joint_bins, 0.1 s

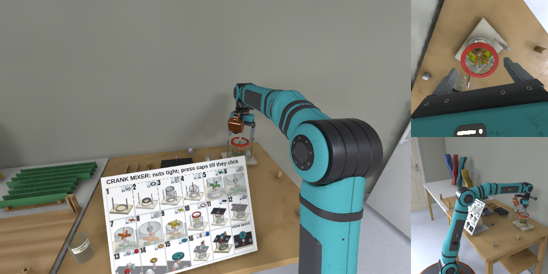R joints -10 14 83 0 83 -145, 791 133 952, 0 0 -100, -42 -91 0, 104. Base. Camera -66 252 1393, 88 6 -47, 7 -100 -1

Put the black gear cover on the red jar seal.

125 128 125 128 131 150 242 128 128 128
